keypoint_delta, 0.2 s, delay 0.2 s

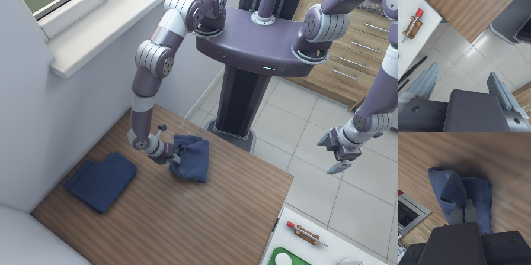R -71 883 382, 51 86 1, -86 51 7, 7. L 448 695 319, 0 100 0, -3 0 100, 94. Base. Camera 957, 2 86 51, 100 -3 0

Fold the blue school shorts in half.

R480536501505495500514492499 L500500500 B500500500
